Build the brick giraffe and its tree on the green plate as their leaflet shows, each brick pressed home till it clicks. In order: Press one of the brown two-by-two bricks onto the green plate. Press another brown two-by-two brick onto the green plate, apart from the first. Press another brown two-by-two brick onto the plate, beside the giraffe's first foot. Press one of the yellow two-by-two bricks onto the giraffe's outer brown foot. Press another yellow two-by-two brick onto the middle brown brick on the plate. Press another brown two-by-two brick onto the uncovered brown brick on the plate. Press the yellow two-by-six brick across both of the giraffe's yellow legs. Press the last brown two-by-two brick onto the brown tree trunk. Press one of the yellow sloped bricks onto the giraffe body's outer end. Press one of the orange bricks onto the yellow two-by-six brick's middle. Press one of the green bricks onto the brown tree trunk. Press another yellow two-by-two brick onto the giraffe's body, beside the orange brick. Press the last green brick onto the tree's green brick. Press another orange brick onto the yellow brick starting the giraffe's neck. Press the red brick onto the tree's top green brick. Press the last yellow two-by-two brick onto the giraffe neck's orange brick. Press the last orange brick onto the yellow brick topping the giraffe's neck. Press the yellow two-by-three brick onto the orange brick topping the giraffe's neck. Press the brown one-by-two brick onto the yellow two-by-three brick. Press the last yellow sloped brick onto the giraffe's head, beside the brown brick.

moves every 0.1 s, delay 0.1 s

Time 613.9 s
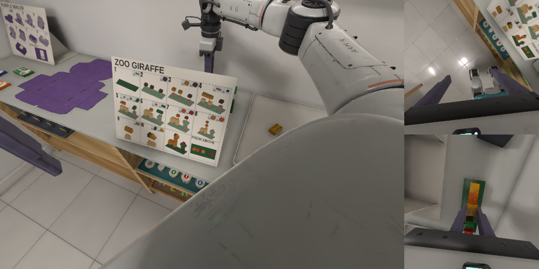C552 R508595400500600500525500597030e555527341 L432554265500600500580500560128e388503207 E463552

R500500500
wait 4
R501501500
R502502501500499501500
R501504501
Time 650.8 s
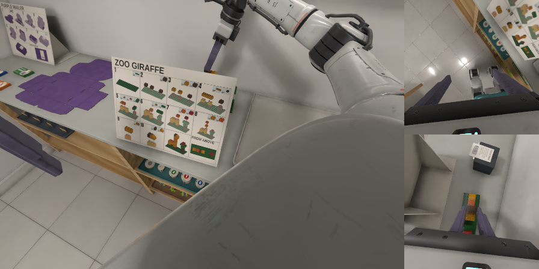C551 R507580401465593508525500597030e575536338 L432554265500600500580500560128e388503207 E463552

R501503500
R500504500
R500506500
R500508500
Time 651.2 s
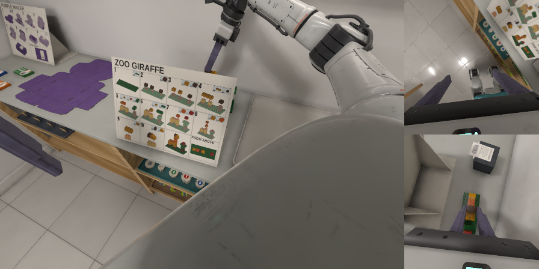C552 R507581401465593508525500597030e576537338 L432554265500600500580500560128e388503207 E463552

R500509500
R500509500
R501510500
hold
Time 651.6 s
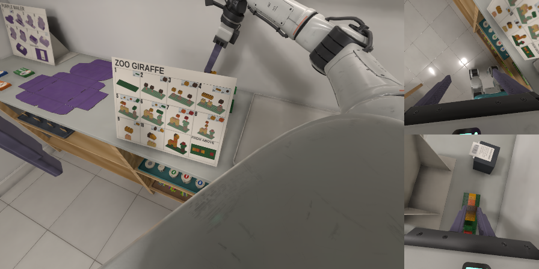C551 R507582401464593509525500597030e576537338 L432554265500600500580500560128e388503207 E463552

hold
R500506500
R500503500500500498512
hold
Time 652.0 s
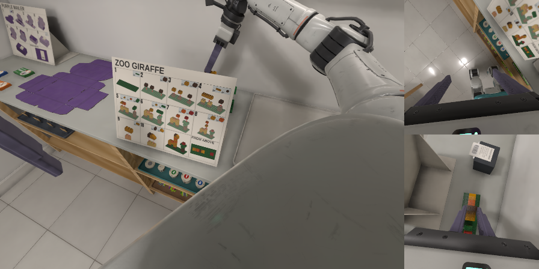C551 R507582401465593509525500597030e576537338 L432554265500600500580500560128e388503207 E463552

hold
hold
hold
R500500500
